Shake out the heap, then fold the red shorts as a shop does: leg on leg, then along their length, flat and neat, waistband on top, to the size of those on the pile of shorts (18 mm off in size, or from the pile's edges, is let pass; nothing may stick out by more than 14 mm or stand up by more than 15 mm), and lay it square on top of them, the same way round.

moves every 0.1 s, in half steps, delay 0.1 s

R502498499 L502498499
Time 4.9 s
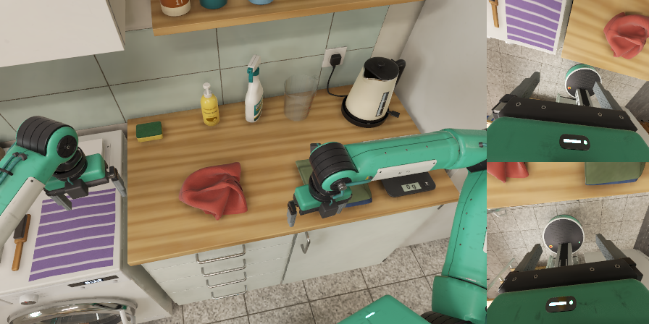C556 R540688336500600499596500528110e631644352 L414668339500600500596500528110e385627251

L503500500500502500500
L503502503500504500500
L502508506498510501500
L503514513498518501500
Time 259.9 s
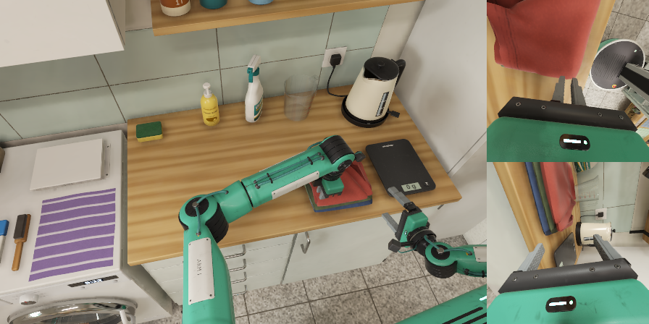C556 R606728366473531591492405530100e703671298 L556730374500600501522501402013e473683332

hold
hold
L495498510
L493500525
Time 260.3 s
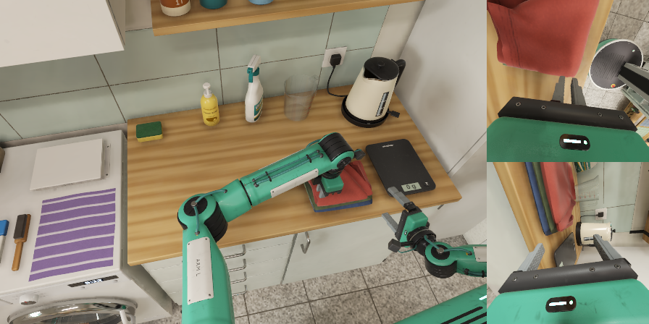C556 R606728366473531591492405530100e703671299 L555727375500600500522500402013e473683332

L488504547
L485506568
L483506581
L480506584
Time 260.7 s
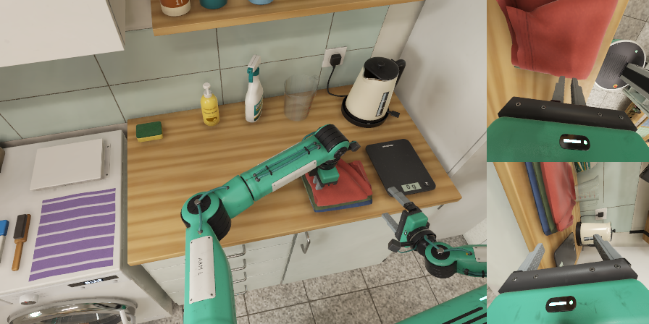C556 R606728366473531591492405530100e702671299 L553728384500600499522499402013e476681333

L480506581
L482504577503500500500
L486502557
L492500536
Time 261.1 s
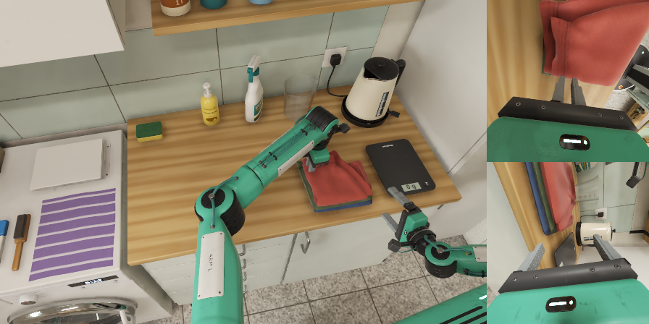C556 R606728366473531591492405530100e702671299 L550730402500600499522499402013e485678335

L495500515
hold
hold
hold
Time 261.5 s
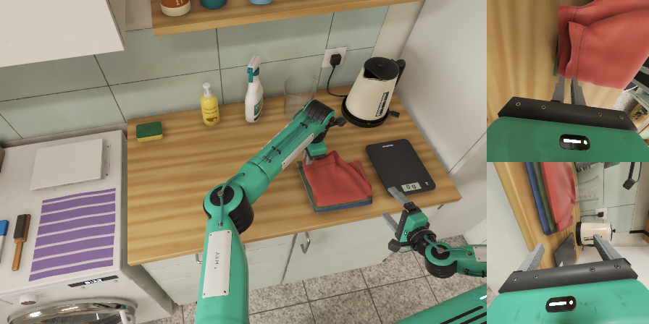C556 R606728366473531591492405530100e702671299 L549731407500600500522500402013e489676335

hold
L499502498e506494500
L499508498
L497508497
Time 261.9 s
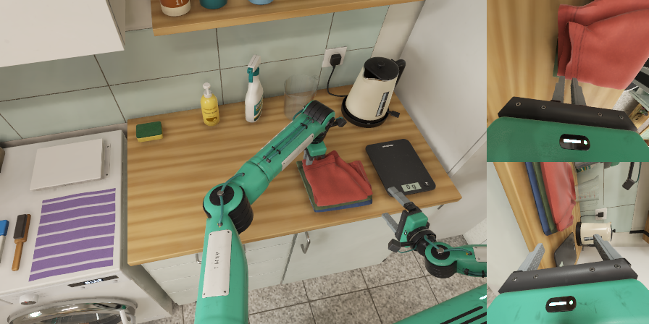C556 R606728366473531591492405530100e702671299 L549731407500600500522500402013e488676335

L499510496
L497510497
L497510497
L499510498
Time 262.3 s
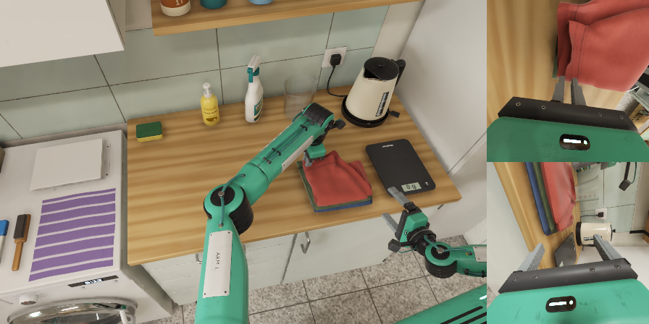C556 R606728366473531591492405530100e702671299 L549734407500600500522500402013e489677335

L499510498
L499510496
L499510496
L497510497
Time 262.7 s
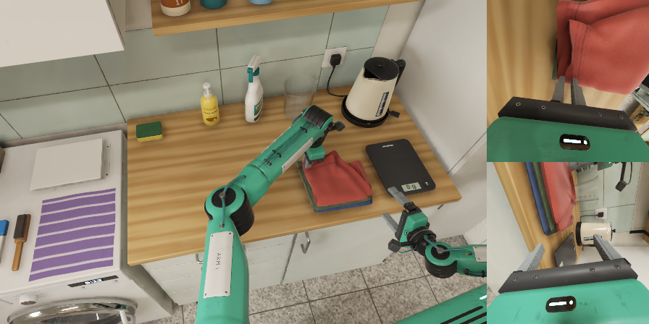C556 R606728366473531591492405530100e702671299 L549736407500600500522500402013e489678335

L499508498
L500508497
L499510496
L497510497
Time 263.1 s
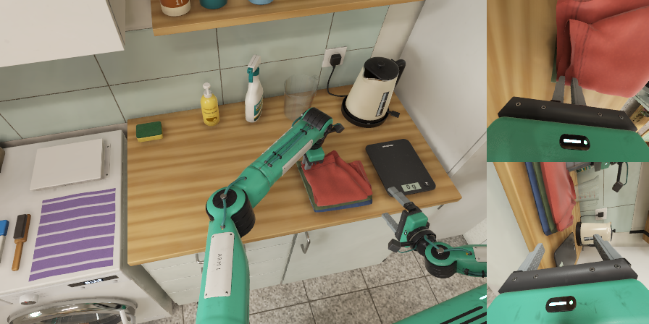C556 R606728366473531591492405530100e702671299 L549738407500600500522500402013e490679335

L497510497
L497510497
L497512497
L497498497
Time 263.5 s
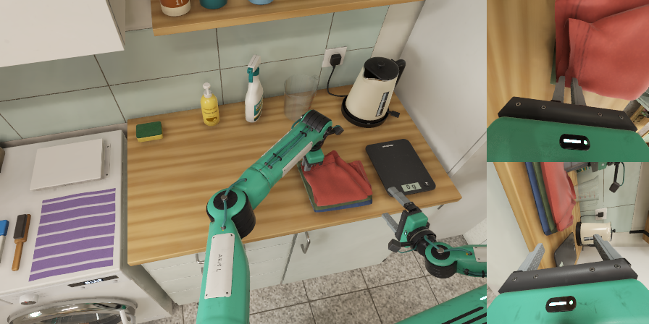C556 R606728366473531591492405530100e702671299 L549740407500600500522500402013e490680334

hold
hold
hold
hold
hold
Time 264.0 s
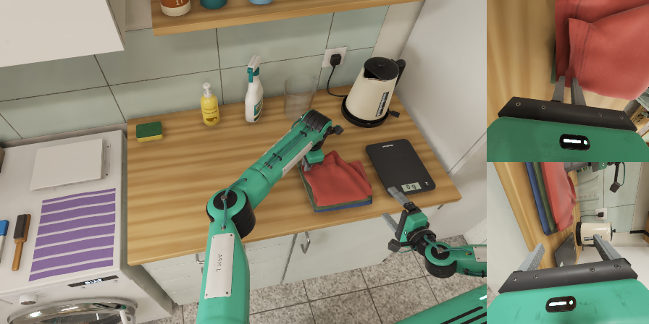C556 R606728366473531591492405530100e702671299 L549740407500600500522500402013e490680334

L499500498
L499504498
L499508498
L497510497
hold
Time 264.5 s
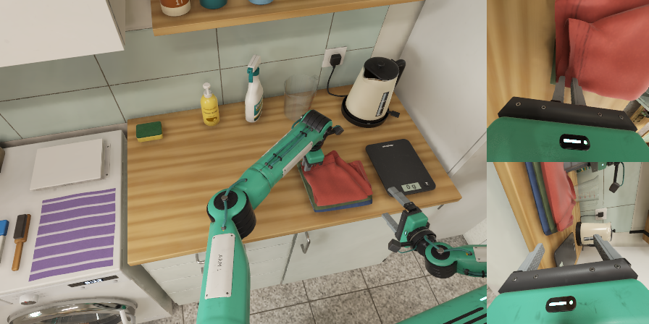C556 R606728366473531591492405530100e702671299 L549741407500600500522500402013e490680334

L499510498
L499512498
hold
hold
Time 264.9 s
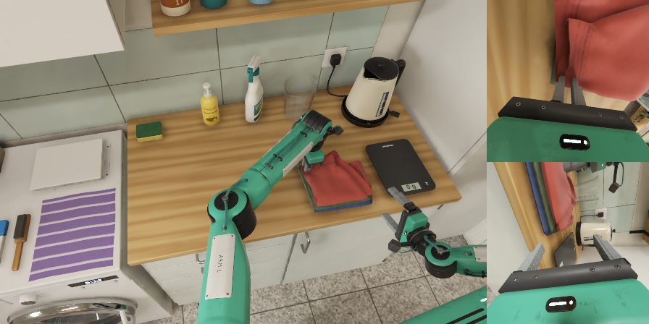C556 R606728366473531591492405530100e702671299 L549741407500600500522500402013e491680334

hold
L497512497
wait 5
L499506498
L497498497
L497482497
L497466497
L496452495503500500500
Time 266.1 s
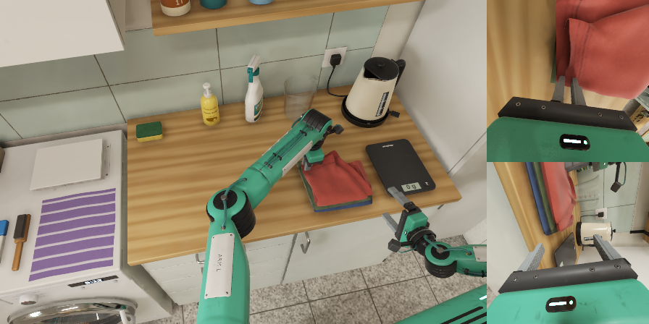C556 R606729366473531591492405530100e702671299 L549740407500600500522500402013e490680334

L496446493
L494448487507500502500
L491452481510500502500
L486456475511500501500
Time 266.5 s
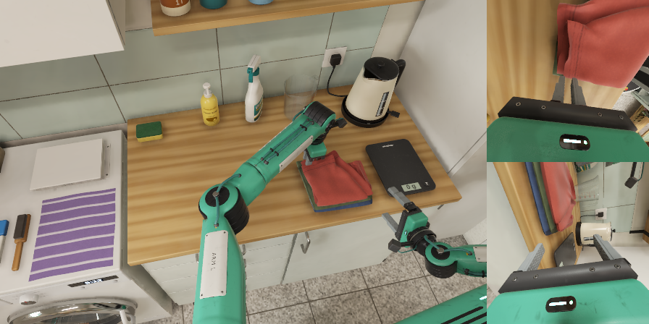C556 R606728366473531591492405530100e703671298 L548729405499600504522504402013e486677335

L486460472510500502500
L490472477507500502500
L494484484
L496492493
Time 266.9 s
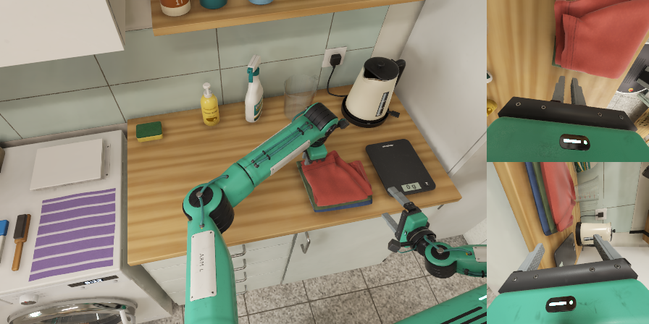C556 R606728366473531591492405530100e703671298 L546722401498599510521510403013e477675335

hold
L497498497
hold
R497498497500500500460 L497498497503500500540
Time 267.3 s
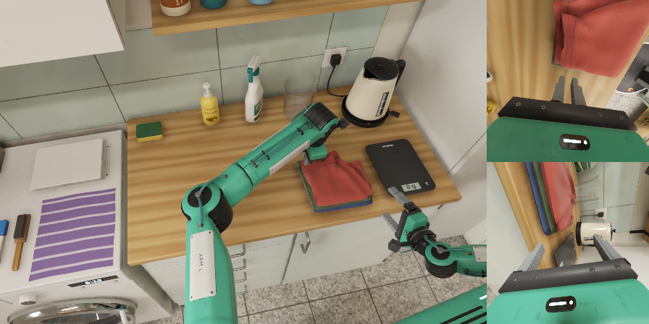C556 R606728366473531591492405530100e703671298 L546721401498599510521510403013e476675335

R497496500497500500460 L498498494503500500540e494492500
R495492504496500498460 L495498488506502500540e489498499
R492486509492500497460 L493496480510502502540e478502496
R489480515485502495460 L491496468514500504540
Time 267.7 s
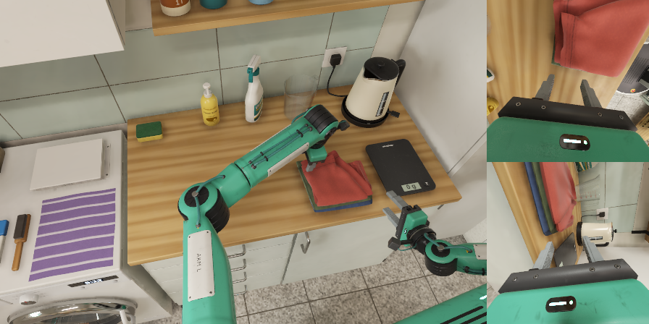C556 R606728367473533590491406532049e702671299 L545721399498599513521513403063e474674335

R487474522478502493474 L488494462520500504526
R484472527475502493500 L486494457525502505500
R481472530472502492500 L486496454527502506500
R479474531469502492500 L488494452527502506500
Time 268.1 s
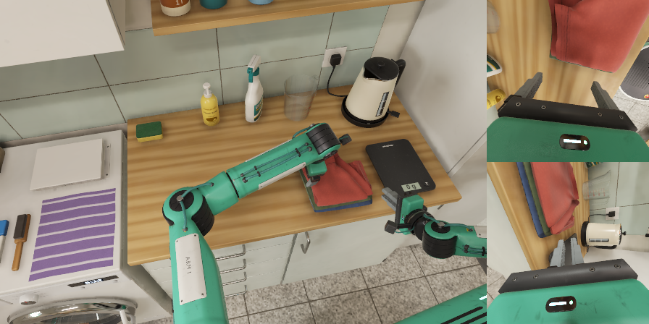C556 R603723372476549584488413547013e701668302 L543720392495596529519529406100e466676333

R479480531469502492500 L490494455528502505500
R479484534471502491500 L492496457528502505500
R476490534471502491500 L491496460527502506500
R475494535471502494500 L493496461527502506500
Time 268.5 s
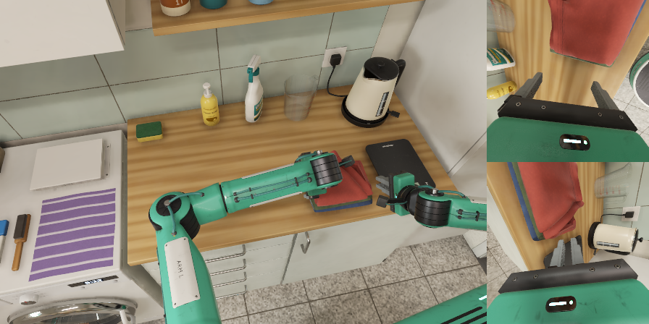C556 R600720379480565573484424563013e697664311 L542720384492589546517546413100e458677330

R475498535471502494500 L494496463524500506500
R472500538469502492500e450480562 L495498464520500504500
R470502542469502492500e445476564 L495502467518500503500
R467502545469502492500 L495506470520502504500
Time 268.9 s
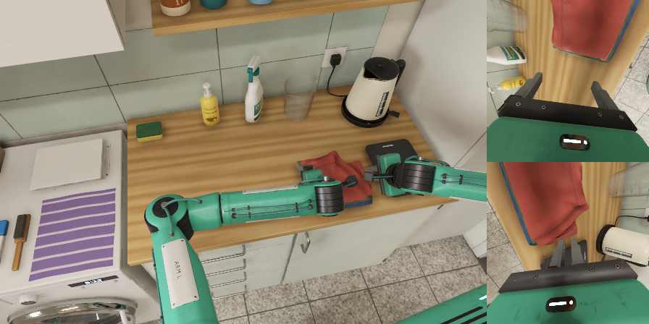C556 R594720388485582555481443580013e689660323 L541719376489578562514563423100e455678329

R466504543471502494500 L498508470520502504500
R464504544472500492500 L498508470518500503500
R467504545472500492500 L499510469518500503500
R466504543469502492500 L499510469520500504500
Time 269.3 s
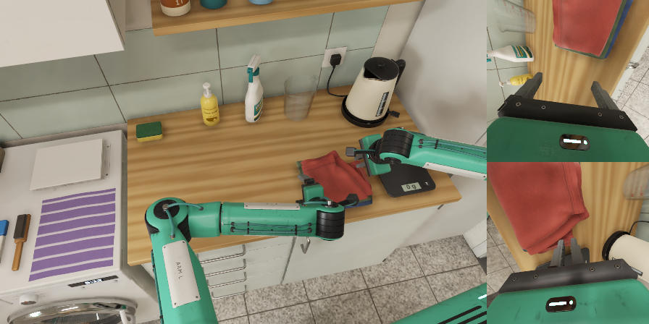C556 R587722398490593536479463590013e676657335 L540721370488568572512573433100e454680328

R467504542469502492500 L500512466520500504500
R469506540472502492500 L500514466521500503500e508510501
R471512536475502493500 L501518462522502504500
R474522531476500494500 L503520460525502505500
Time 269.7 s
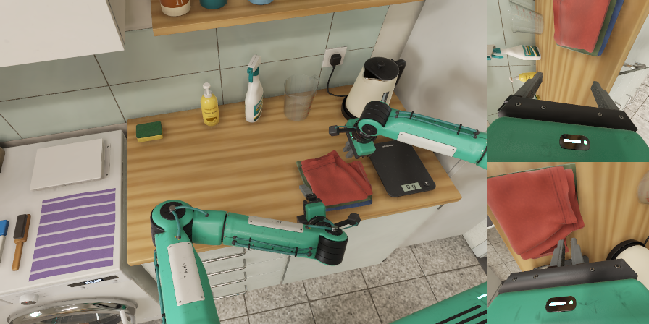C556 R581723408496599515479484596013e661656346 L541724363487556582510583445100e456683328

R477528525480500496500 L504520462522502504500
R483530520486500496500 L504518468518502503500
R488522513492500497500 L502514475513502502500
R494514505496500498500 L500508484508500501500
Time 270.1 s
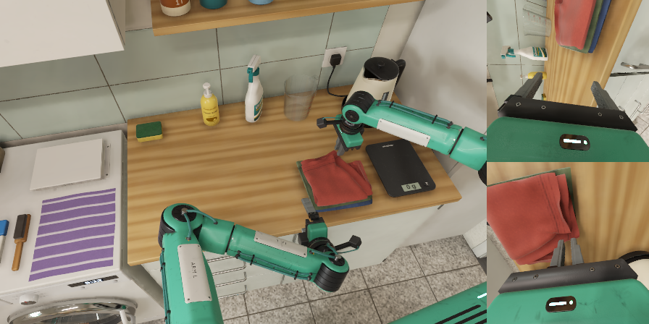C556 R577729413499600501478498598013e648660352 L542728356487543589507590457100e460687328

R498506501 L501502492
R499500498500500500500 L499500496501500502500
hold
hold
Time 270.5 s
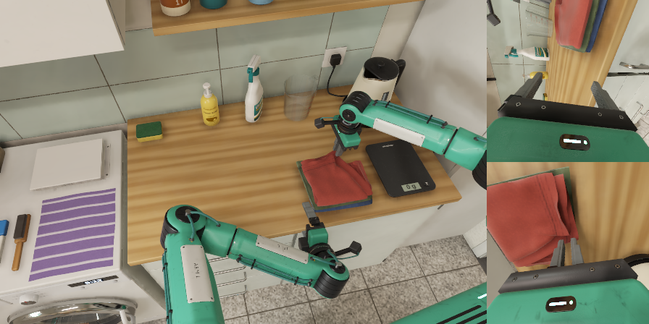C556 R577731414499600500478500598013e646661353 L542729355487541590506591460100e461688328

hold
hold
R496500501
R491504502
R487506503
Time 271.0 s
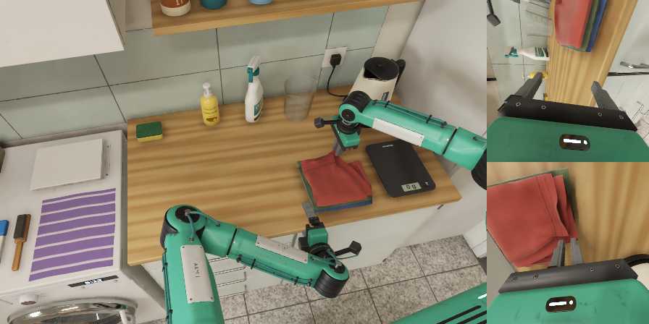C556 R576731414499600500478500598013e645661353 L542729355487541590506591460100e461688328

R489506502
hold
R496500498
R499498498
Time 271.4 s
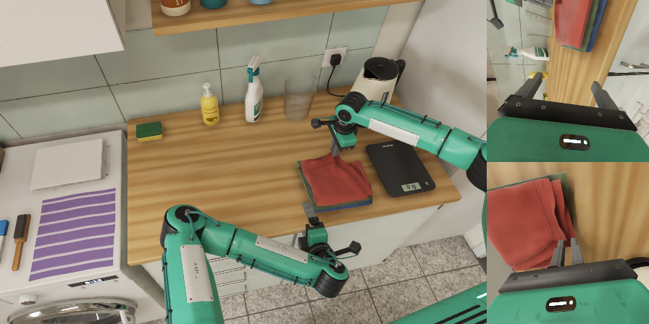C556 R574733415499600500478500598013e643662353 L542729355487541590506591460100e461688328

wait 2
R500502497
R500508497e490502504
R500510497e490504504
R497510497e490506504
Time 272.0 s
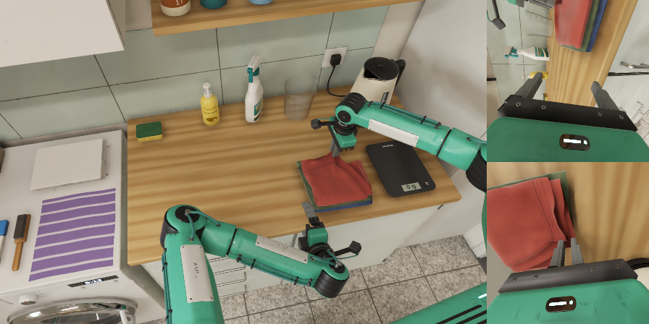C556 R574734415499600500478500598013e643662353 L542729355487541590506591460100e461688328

R497510497e490510504
R499508498e490508504
R500508497e491508502
R500510497e491510502
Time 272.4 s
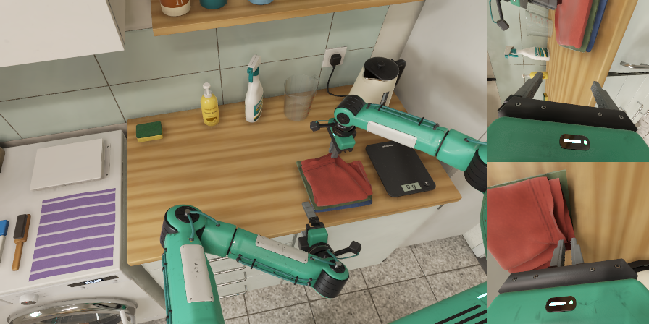C556 R574736415499600500478500598013e642663354 L542729355487541590506591460100e461688328

R500510497e490510504
R497510497e491508502
R497508497
R499508498
